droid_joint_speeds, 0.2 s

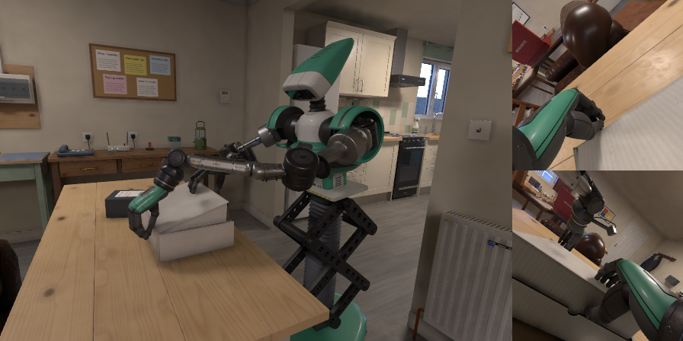R joints 62 37 -75 126 -4 -86 77, 513 -32 919, 50 1 -87, 87 3 50, 57, tips 15 10 125, 21 81 125, 4 82 125, -12 79 122, -27 80 109. L joints 79 13 -62 52 41 -67 35, 715 94 867, -5 0 -100, -100 0 5, 0, tips 14 -43 123, 22 -52 126, 4 -50 125, -13 -51 122, -28 -53 109. Torso joints 220. Base. Camera 807 875 1205, -47 -86 -21, -88 48 3

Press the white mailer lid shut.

[-0.01, 0.01, 0.03, 0.05, 0.09, -0.05, -0.03, 0.38, 0.000, -0.016, 0.000, 0.000, 0.014, 0.000, 0.002, 0.016, 0.000, 0.000, 0.016, 0.000, 0.000, 0.008, 0.000, 0.00, 0.01, 0.00, 0.02, 0.00, -0.01, 0.01, 1.00, 0.000, 0.000, 0.000, 0.000, 0.000, 0.000, 0.000, 0.000, 0.000, 0.000, 0.000, 0.000, 0.000, 0.000, 0.000, 0.000, 0.000, 0.000, 0.00]
